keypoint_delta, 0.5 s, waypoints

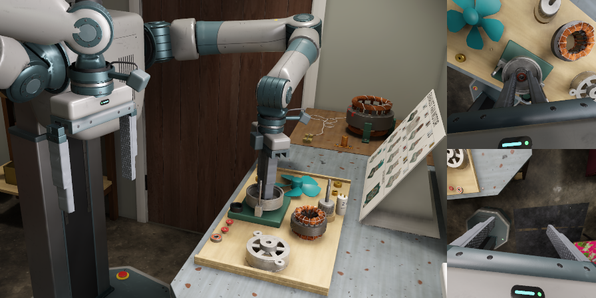R -192 372 701, 0 100 0, -54 0 -84, 128. L 127 564 1073, -1 100 0, 34 0 -94, 26. Base. Camera 635, 1 39 92, 100 -4 0

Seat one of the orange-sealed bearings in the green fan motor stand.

R500500500500500499500500499 L500502500505499490498500509 B500500500
